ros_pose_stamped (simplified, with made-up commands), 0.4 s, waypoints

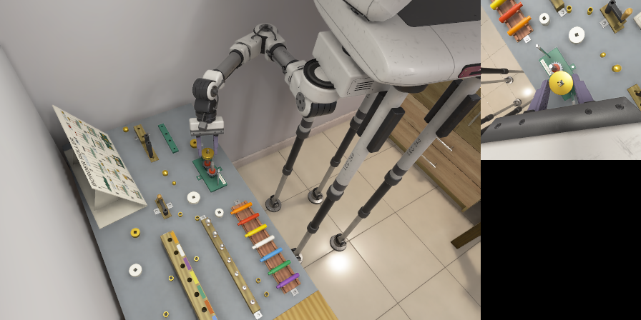R 576 -40 113, 5 42 -91, 99 -12 0, 44. Base. Camera 761 652 1056, -25 -54 -81, -95 29 10
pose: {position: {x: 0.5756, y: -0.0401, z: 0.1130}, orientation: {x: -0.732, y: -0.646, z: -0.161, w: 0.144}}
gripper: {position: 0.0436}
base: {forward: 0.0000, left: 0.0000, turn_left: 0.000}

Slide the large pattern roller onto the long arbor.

pose: {position: {x: 0.5756, y: -0.0401, z: 0.1009}, orientation: {x: -0.732, y: -0.646, z: -0.162, w: 0.144}}
gripper: {position: 0.0336}
